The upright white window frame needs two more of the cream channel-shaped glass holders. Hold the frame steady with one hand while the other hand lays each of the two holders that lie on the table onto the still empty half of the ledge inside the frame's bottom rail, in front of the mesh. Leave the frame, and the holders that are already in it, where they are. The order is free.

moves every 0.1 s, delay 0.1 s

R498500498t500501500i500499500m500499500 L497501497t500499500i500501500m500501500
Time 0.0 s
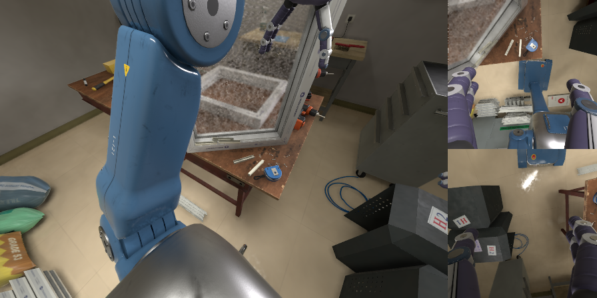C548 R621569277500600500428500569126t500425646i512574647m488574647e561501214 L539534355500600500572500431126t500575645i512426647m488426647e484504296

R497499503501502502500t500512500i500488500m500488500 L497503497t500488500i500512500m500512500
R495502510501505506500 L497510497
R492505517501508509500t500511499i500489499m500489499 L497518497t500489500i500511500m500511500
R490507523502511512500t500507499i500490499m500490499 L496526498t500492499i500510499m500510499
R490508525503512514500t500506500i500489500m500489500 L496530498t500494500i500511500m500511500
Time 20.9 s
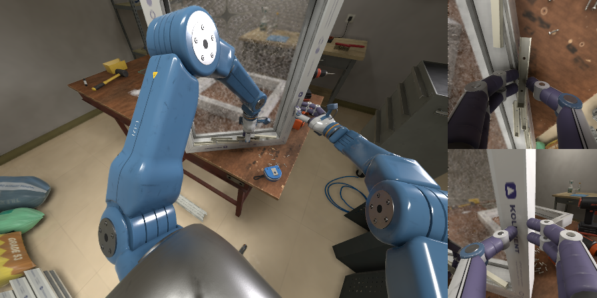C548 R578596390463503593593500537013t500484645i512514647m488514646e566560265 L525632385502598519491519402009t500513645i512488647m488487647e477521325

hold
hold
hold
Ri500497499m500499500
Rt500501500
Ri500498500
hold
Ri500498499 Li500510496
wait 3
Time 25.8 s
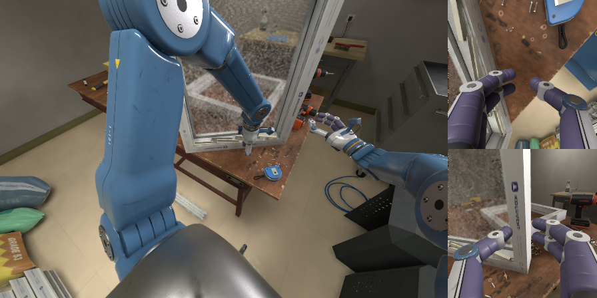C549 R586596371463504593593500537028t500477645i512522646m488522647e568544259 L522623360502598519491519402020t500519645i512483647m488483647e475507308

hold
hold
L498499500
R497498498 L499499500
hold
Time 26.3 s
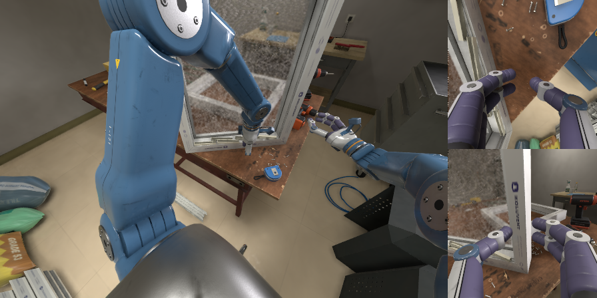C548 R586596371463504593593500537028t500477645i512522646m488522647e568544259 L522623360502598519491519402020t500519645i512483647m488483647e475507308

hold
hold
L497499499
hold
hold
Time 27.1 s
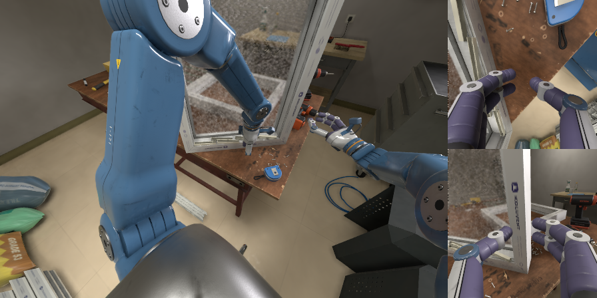C548 R587596371463504593593500537028t500477645i512522646m488522647e568544259 L523623360502598519491519402020t500519645i512483647m488483647e475507308

done
